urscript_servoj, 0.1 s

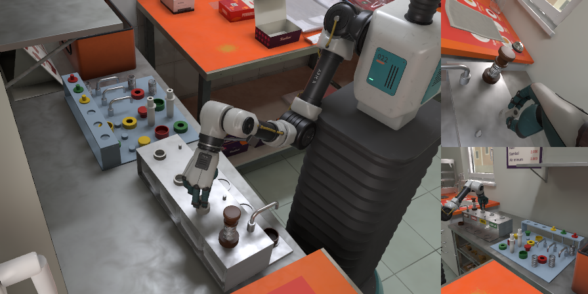R joints 27 -5 100 12 -92 -24, 548 -153 953, 2 0 -100, 88 48 1, 15, tips 15 30 124, 24 60 125, 6 62 125, -10 43 56, -22 42 51. Torso joints 395. Base. Camera 1085 408 1834, -54 -52 -67, -74 67 7
servoj([0.4767, -0.0861, 1.7452, 0.2023, -1.6075, -0.4137])
rq_move(214)
set_thumb([0.015, 0.030, 0.124])
set_index([0.024, 0.060, 0.125])
set_middle([0.006, 0.062, 0.125])
set_ring([-0.010, 0.043, 0.056])
set_little([-0.022, 0.042, 0.051])
set_torso([0.395])
set_base([0.000, 0.000, 0.0000])

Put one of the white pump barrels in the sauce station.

servoj([0.4755, -0.0858, 1.7424, 0.2018, -1.6053, -0.4142])
rq_move(188)
set_thumb([0.015, 0.024, 0.124])
set_index([0.024, 0.068, 0.125])
set_middle([0.006, 0.068, 0.125])
set_ring([-0.010, 0.043, 0.057])
set_base([0.000, 0.000, 0.0001])
